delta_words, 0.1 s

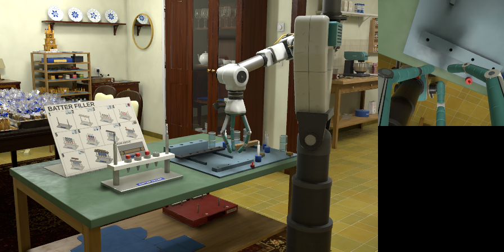R 182 412 1645, 0 100 -1, 83 1 56, 28, tips 0 -21 200, 17 10 200, -18 10 200. Base. Camera 507, 0 19 98, 100 0 0

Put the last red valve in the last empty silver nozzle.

R right 60 down 16 away 35 ccw 4 open 1t500500500i500500500m500500500 B500500500
